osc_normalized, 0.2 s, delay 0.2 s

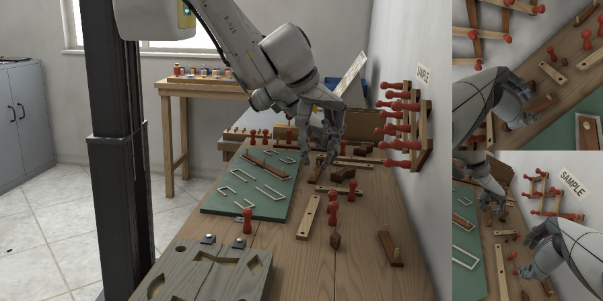R 486 -371 1003, 0 0 -100, 78 62 0, 46, tips 14 20 134, 26 82 136, 7 82 135, -11 44 71. L 507 -129 873, -1 0 -100, -97 23 1, 30, tips 15 -27 134, 25 -73 136, 7 -73 135, -11 -43 72. Camera 413 -1218 1275, -14 94 -33, 99 14 0

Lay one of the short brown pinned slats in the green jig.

[0.000, 0.000, 0.000, 0.000, 0.000, 0.000, 0.12, 0.000, 0.000, 0.000, 0.000, 0.000, 0.000, 0.000, 0.000, 0.000, 0.000, 0.000, 0.000, 0.002, 0.001, -0.051, 0.000, 0.000, 0.000, 0.41, 0.000, 0.000, 0.000, 0.000, 0.000, 0.000, 0.000, 0.000, 0.000, 0.000, 0.000, 0.000]
